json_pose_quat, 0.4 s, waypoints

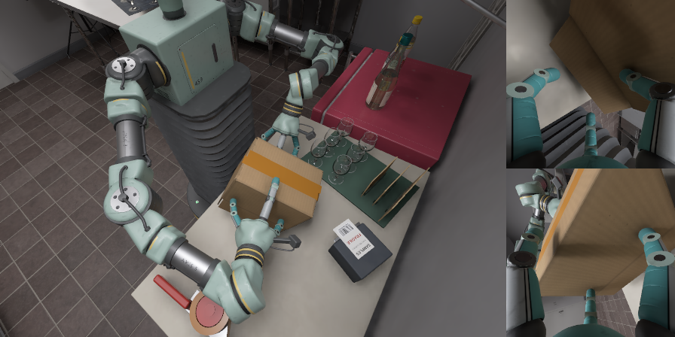R 505 -242 197, -41 83 -36, -16 -46 -87, 142, tips 0 -82 147, 72 42 146, -71 42 147. L 421 -55 126, 5 -62 -79, 37 -72 59, 100, tips 0 56 146, 51 -29 147, -51 -29 147. Base. Camera 667 -441 754, -37 41 -83, 80 60 -6
{"right": {"position": [0.505, -0.242, 0.197], "rotation": [0.517, -0.825, -0.041, 0.225], "gripper": 0.142, "thumb": [0.000, -0.082, 0.147], "index": [0.072, 0.042, 0.146], "middle": [-0.071, 0.042, 0.147]}, "left": {"position": [0.421, -0.055, 0.126], "rotation": [0.325, 0.927, 0.187, -0.037], "gripper": 0.100, "thumb": [0.000, 0.056, 0.146], "index": [0.051, -0.029, 0.147], "middle": [-0.051, -0.029, 0.147]}, "base": [0.000, 0.000, 0.000]}

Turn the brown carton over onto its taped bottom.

{"right": {"position": [0.507, -0.248, 0.201], "rotation": [0.546, -0.709, 0.198, 0.400], "index": [0.071, 0.039, 0.147], "middle": [-0.071, 0.039, 0.147]}, "left": {"position": [0.416, -0.051, 0.145], "rotation": [0.323, 0.932, 0.156, -0.048], "gripper": 0.104, "thumb": [0.000, 0.063, 0.146], "index": [0.051, -0.030, 0.147]}}
